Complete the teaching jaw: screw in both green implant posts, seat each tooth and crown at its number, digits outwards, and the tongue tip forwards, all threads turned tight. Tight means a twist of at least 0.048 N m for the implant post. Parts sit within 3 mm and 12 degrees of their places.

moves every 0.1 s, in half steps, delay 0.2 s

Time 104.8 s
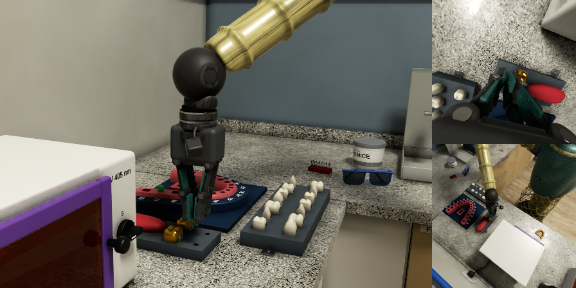C513 R493571445500600500405500532008e589452485

R500502623500446500500e547552549
R500502620500446500500e540548542
R499498619501444501500e534544534
R499500619503444500500e530542530
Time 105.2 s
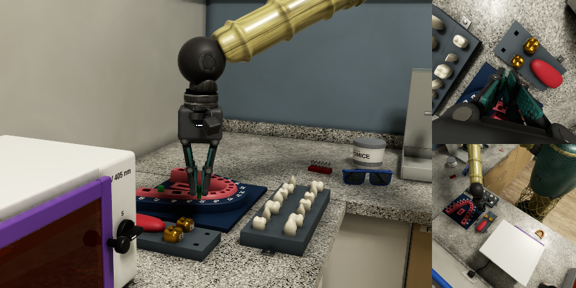C513 R493569470501600499400501495008e600461495

R502502619503446500500e523542525
R500500620501446501500e520540522
R499500619501446501500e513538518
R499500616503446500500e506540516
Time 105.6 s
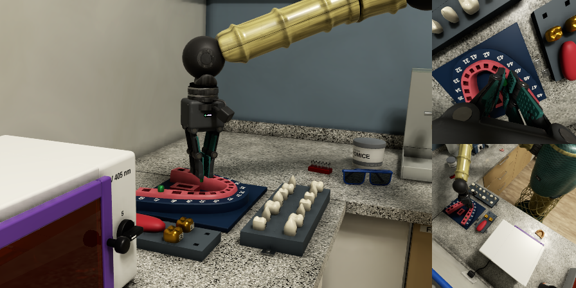C513 R494569496501600500411500455008e607470502

R498502609503448500500
R500514581503462500500
R499524547501478501500
R498520518500490500500
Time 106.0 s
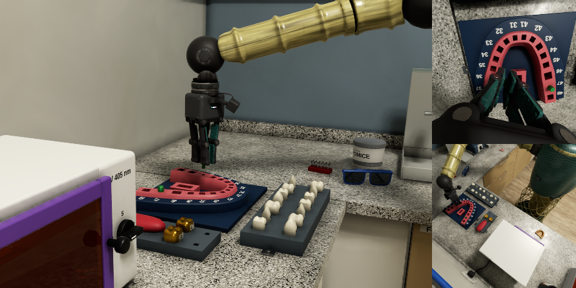C513 R494569522501600499436500423008e609479505

R498510504
R500504497503500500500
hold
hold
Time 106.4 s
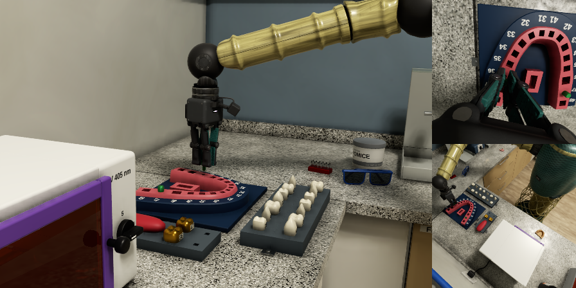C513 R495573529501600499444500417008e608483506

R499500499
hold
hold
hold
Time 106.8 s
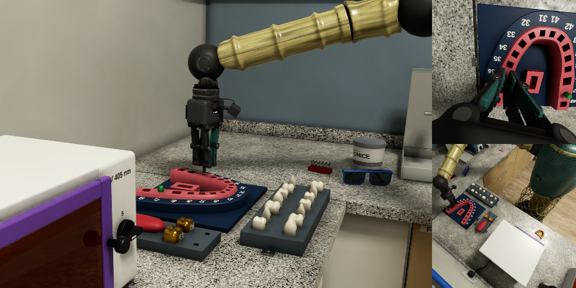C513 R495573528501600500444500417008e608483506

R499498499
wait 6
R500504497499500499500
R499510496
R497516497497500500500
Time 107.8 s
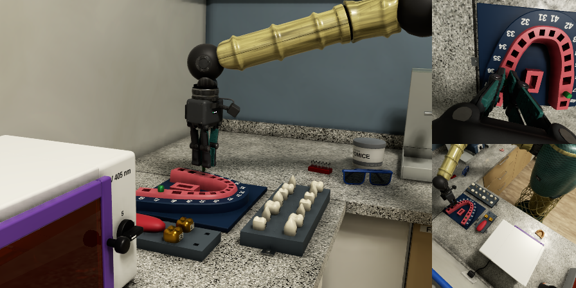C513 R494573528501600500444500417008e608483506

R499518499
R500516500
R500514500
hold
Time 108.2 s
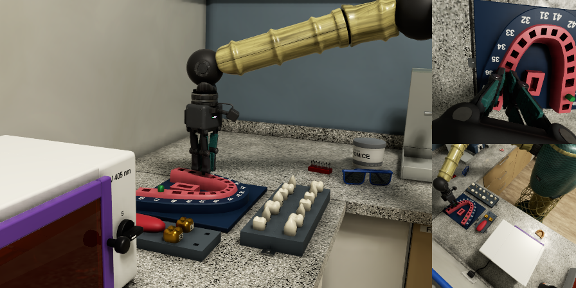C513 R494577528501600498444499417008e607484506

R500502497
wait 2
R500502497500544500500
R500502497500588500500e488466487
R500502497499604499500
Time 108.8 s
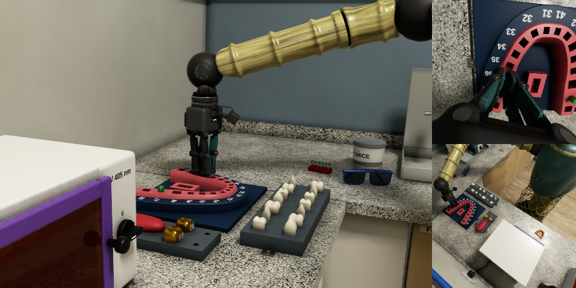C513 R494578528501600499444499417008e607485506

R500502497499604499500
R500502497499606499500
R500504497499606499500e488474487
R500504497499606499500
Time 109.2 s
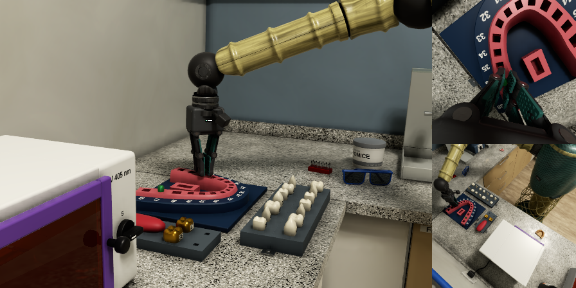C513 R494578528500600498403499474008e604478503

R500504497499606499500e488476487
R500504497499606499497
R499504499497604500497
R499504499497606500497e483472481
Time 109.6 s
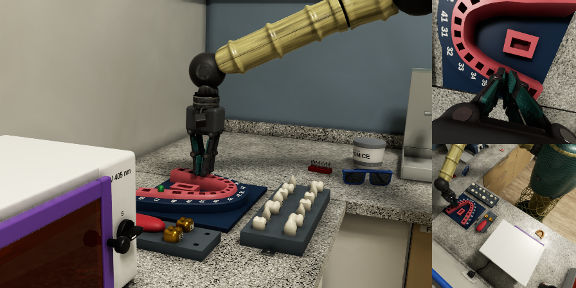C513 R494578528499600499414500552008e602472500

R497504497499608499497
R499504499499610499497e473468473
R499504499499610499497
R500504497499610499497e469470469
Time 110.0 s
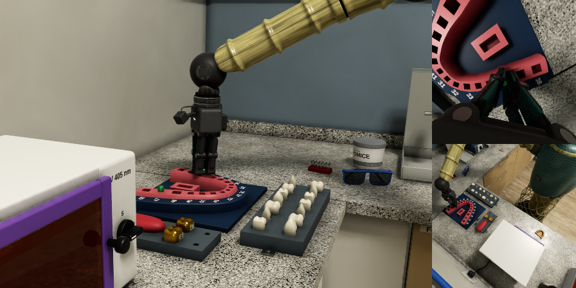C513 R494578528498600500478500597008e597465496

R500506497499612499500
R500506497499612499500e462472464
R500506497499610499500
R500506497499610499500e460478461
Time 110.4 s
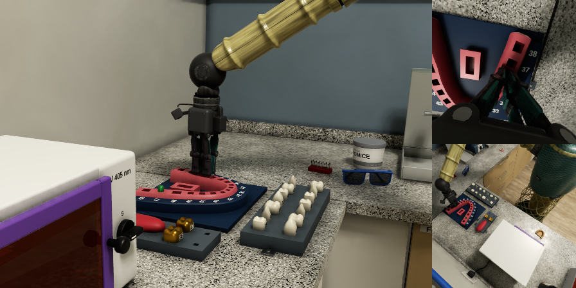C513 R494578528498600501557500582008e591458489

R500506497499610499500
R500506497499610499500
R500506497499610499500e454486458
R501506499499610499500
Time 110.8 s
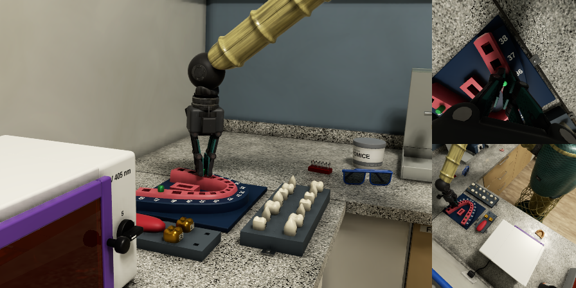C513 R494578528500600502599500512008e582452480

R501508499499610499500
R501508499499610499500e456496456
R501508499499610499500e458498459
R501508499499586499500e465500467
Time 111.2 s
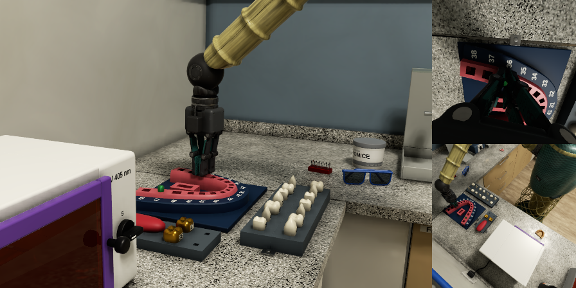C513 R494577528501600501576500435008e573449471

R501508499500542497500e480504483
Re493504495
hold
hold
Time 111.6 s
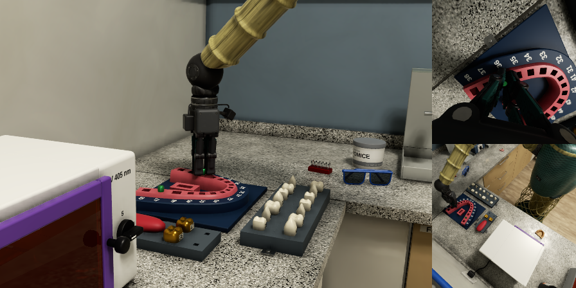C513 R494577528501600501526500403008e566448464

R501508499499498499511
hold
R501504499
hold
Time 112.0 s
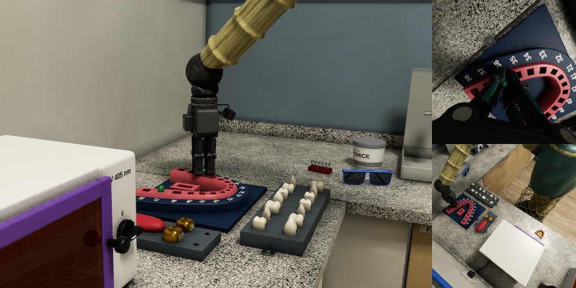C513 R494578528502600500525500403013e566448464

R501504499500474500500
R500504500500432500500
R500504500500402500500
R499502499500392500500
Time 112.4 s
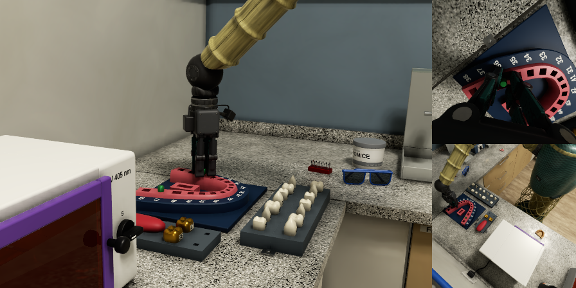C513 R494578528501600500532500405019e567448465

R499502496501392499500e542512543
R500502497501392499500
R501502501500392500500
R500502503500392500500
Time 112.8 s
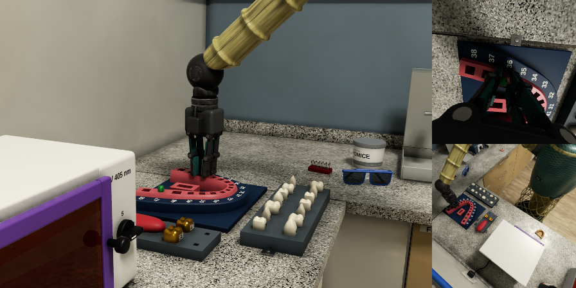C513 R494578528501600502589500454019e575450473

R499502501501392501500e543522545
R497500500501392501500
R500500500501394501500
R499500501501394501500e538530539
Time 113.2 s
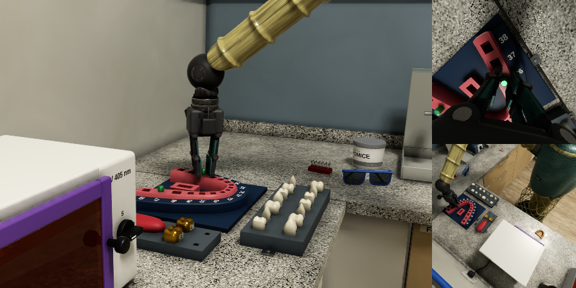C513 R494578528500600501595500532019e584453483

R497500500501394501500
R500500500500394500500
R501500499500394500500e532534533
R499500499501394501500
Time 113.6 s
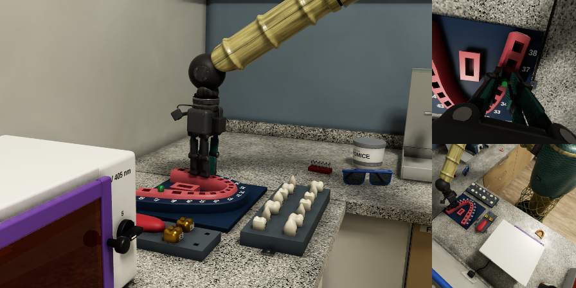C513 R494578528498600501542500591019e592460491

R500498500501394501500
R500500500501394501500e523534525
R499500499500392500500
R500498500500394500500e517532519
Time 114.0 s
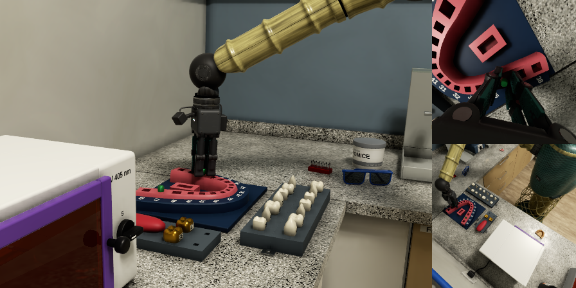C513 R494578528498600500464500593019e598466497

R499500499501394501500
R499500499501394501500e515530516
R500500497501394499500
R500500500500394500500e512530513
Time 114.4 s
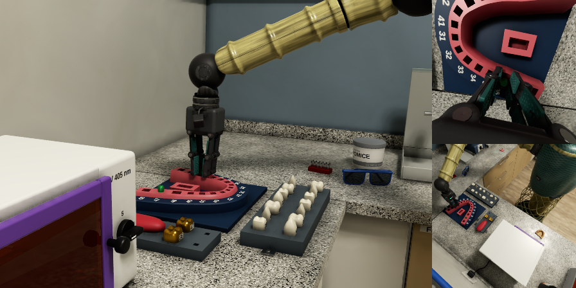C513 R494578528499600498408500539019e602473501

R500498500501392501500
R500500500501394501500
R500498497500418500500e504518507
R500500497500460500500
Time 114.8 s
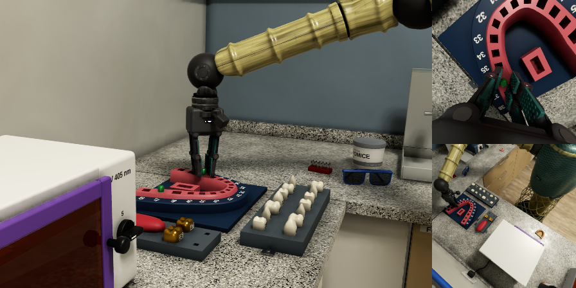C513 R494578528500600498408500460019e605479504

hold
R500498500
hold
hold
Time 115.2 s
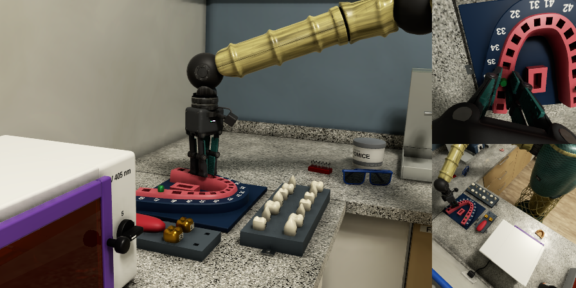C513 R494578528501600498430499429019e605481505

R499500499500500500487
hold
hold
hold
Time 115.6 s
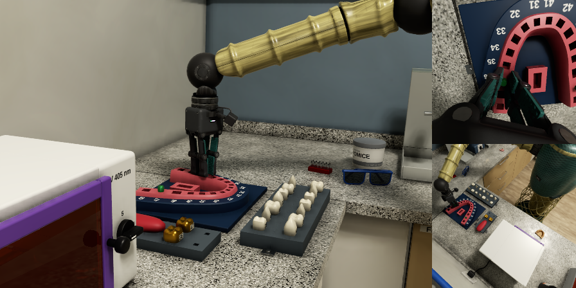C513 R494578528501600498430499429009e605481505

R500498497500508500500
R500498497500544500497
R500498497500582500497e495484494
R500498497499600499497
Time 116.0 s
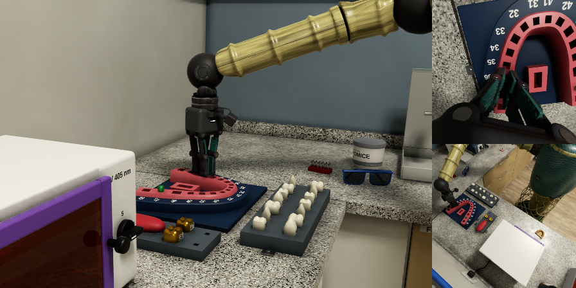C513 R494578528501600499425500434008e605481505

R500500497497604500497
R500500497500604500500e491476490
R500500497499604499500
R499500499497604500500
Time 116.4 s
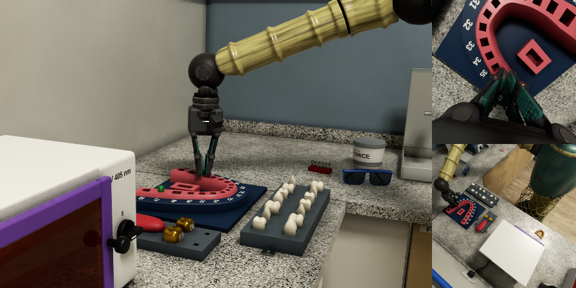C513 R494578528499600498400499502008e604477503

R500500497500604500500e487474485
R497500497499606499500
R499500499497608500500
R499500499500608500500e480468478
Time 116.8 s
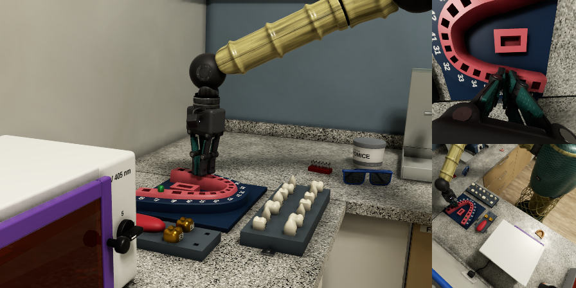C513 R494578528498600500431499572008e601471500

R499500499499608499500
R499500499497608500500
R500500497500608500500e470466470
R500502497500608500500
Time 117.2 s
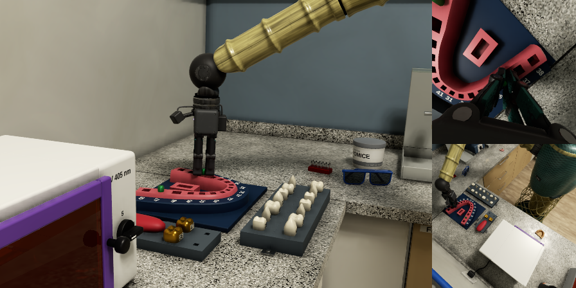C513 R494578528498600500506500600008e597464495

R500502497500608500500
R500502497499608499500e462474464
R500502497499610499500
R500502497500610500500
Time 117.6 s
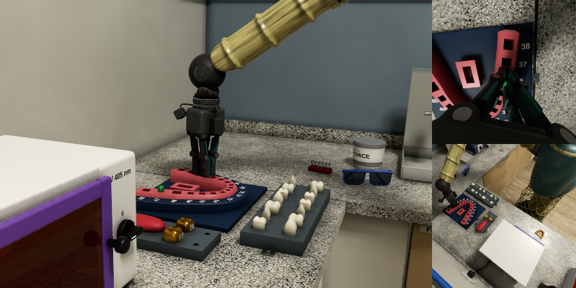C513 R494578528499600502577499564008e589457488

R500502497500608500500e461480460
R500502497499608499500
R501504499499608499500
R501504499499610499500e457490458
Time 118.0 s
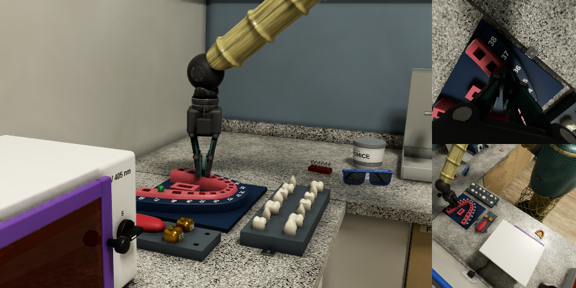C513 R494578528500600502599500487008e581452479

R501504499499610499500
R501504499499608499500
R501504499499608499500e460496458
R501504499500580500500
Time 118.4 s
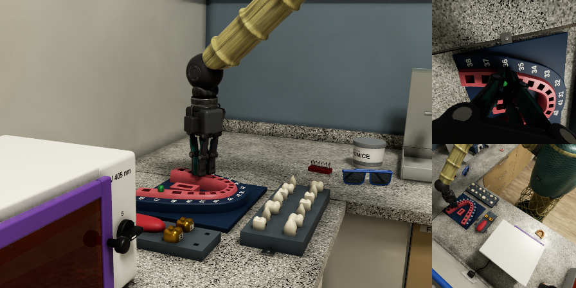C513 R494578528501600501557500418008e572449470

R501504499501534499500
hold
R501504499499500499500
hold
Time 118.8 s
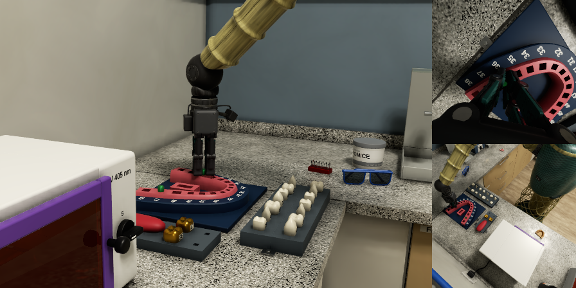C513 R494578528501600500514500401008e565448463

R501504499500498500511
hold
R501502499
hold
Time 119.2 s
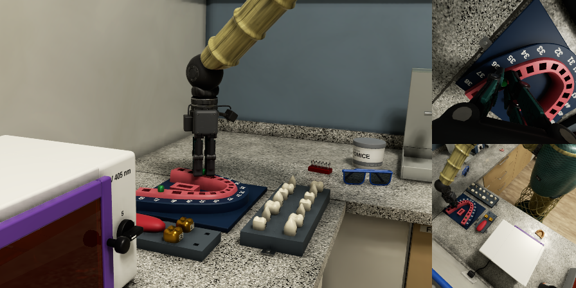C513 R494578528501600500514500401018e565448463

hold
R501504499499470499500
R501504499500428497500
R499504499500402500500e539508543
R499504499500392500500
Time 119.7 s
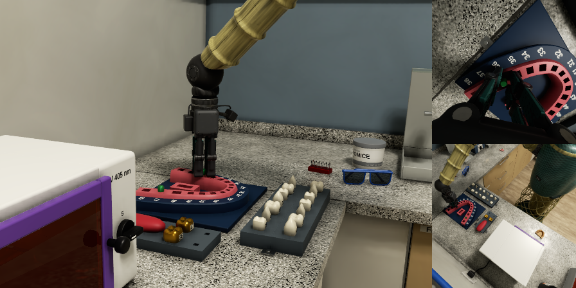C513 R494578528501600500523500403019e566448464

R499502499500390500500
R500502500500392500500e543516548
R500502500500392500500
R501502501500394500500
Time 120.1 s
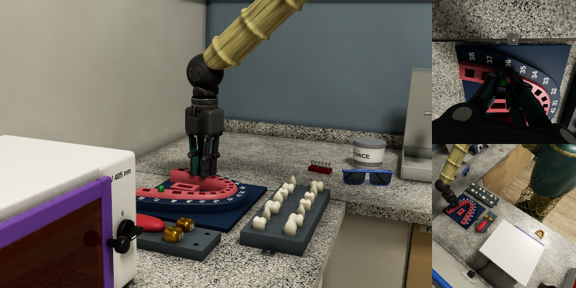C513 R494578528501600502584500446019e575449473

R500502500500394500500e542524543
R499502501503392500500
R499502501501394501500e542526541
R500502500501394501500
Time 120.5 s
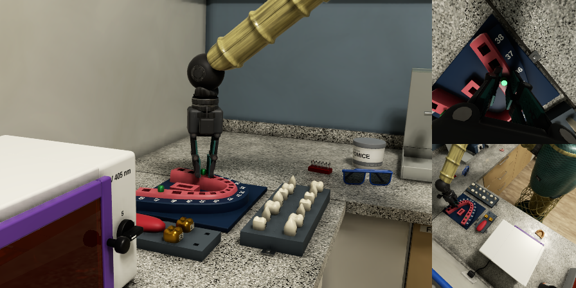C513 R494578528500600501597500523019e584453482

R499502501501394501500
R497502500501394501500e535534536
R500500500500392500500
R501500501500392500500
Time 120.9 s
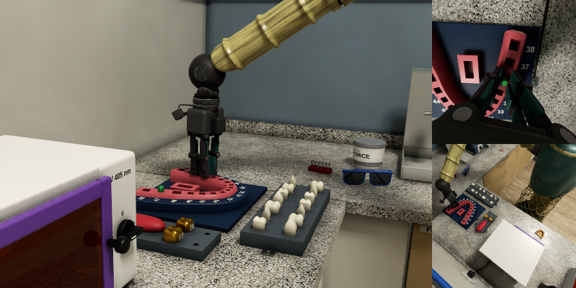C513 R494578528499600501551500586019e592459490

R500500500501394501500e527532527
R499500499501394501500
R500500497501394501500
R500500500501394501500e520534522
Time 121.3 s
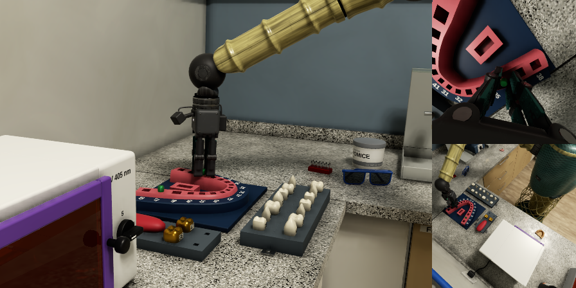C513 R494578528499600500473500596019e598466497

R499500499500394500500
R500500500500394500500
R500502500500394500500e513530515
R500500500501394501500
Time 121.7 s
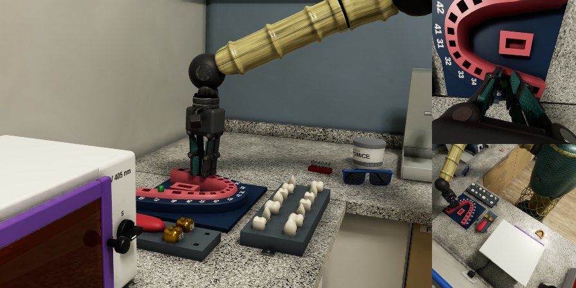C513 R494578528499600499412500547019e602473501

R500500500501392501500
R499498499500392500500e509526510
R499500499500422500500
R499502499500466500500
